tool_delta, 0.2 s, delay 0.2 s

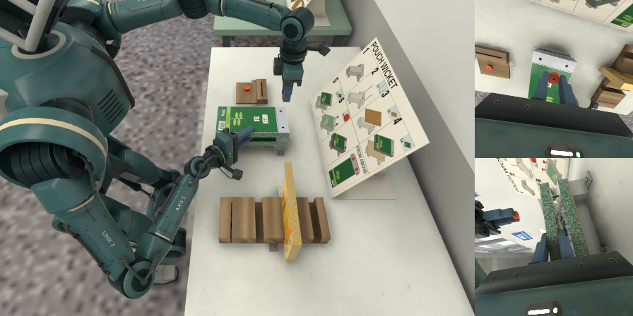R 34 671 590, 72 8 69, -1 99 -10, 20. L 138 565 646, 0 100 -1, 0 -1 -100, 21. Base. Camera 762, -1 80 59, 100 1 0

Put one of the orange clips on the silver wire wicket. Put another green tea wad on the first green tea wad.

R500499500500500500515 L500500500500500500488
